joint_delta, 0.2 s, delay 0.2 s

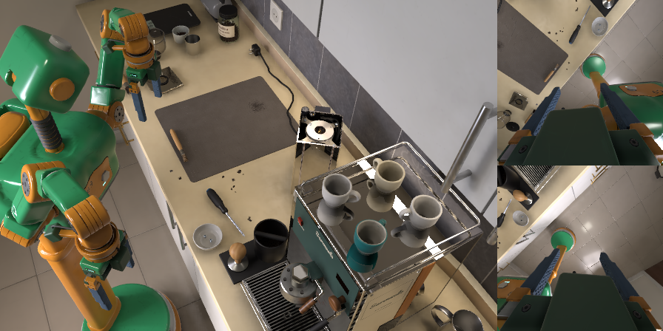R joints 153 -8 135 54 -155 -109 -31, 347 -252 386, 0 0 -100, 0 -100 0, 80. L joints 9 135 45 102 -25 115 -134, 193 206 385, 1 -1 -100, 1 -100 1, 80. Torso joints 893. Camera 716 -569 1262, -20 59 -78, 95 32 0

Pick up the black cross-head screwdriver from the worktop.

R501499500502500501499500 L559465383517436454476500
